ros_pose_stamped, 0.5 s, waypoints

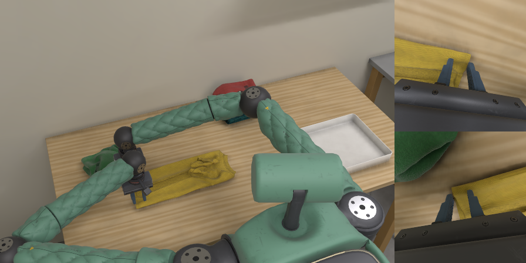R 747 285 38, 0 0 -100, 0 -100 0, 30. L 615 290 39, 1 0 -100, 0 100 0, 30. Base. Camera -457 446 1389, 68 -25 -68, -36 -93 -1
right_pose: {position: {x: 0.7469, y: 0.2848, z: 0.0377}, orientation: {x: 1.000, y: -0.001, z: 0.000, w: 0.002}}
right_gripper: {position: 0.0300}
left_pose: {position: {x: 0.6146, y: 0.2897, z: 0.0386}, orientation: {x: -0.001, y: 1.000, z: 0.001, w: 0.003}}
left_gripper: {position: 0.0298}
base: {forward: 0.0000, left: 0.0000, turn_left: 0.000}

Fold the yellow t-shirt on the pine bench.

right_pose: {position: {x: 0.7451, y: 0.2774, z: 0.0192}, orientation: {x: 1.000, y: -0.001, z: 0.000, w: 0.002}}
left_pose: {position: {x: 0.6139, y: 0.2863, z: 0.0182}, orientation: {x: -0.001, y: 1.000, z: 0.001, w: 0.002}}
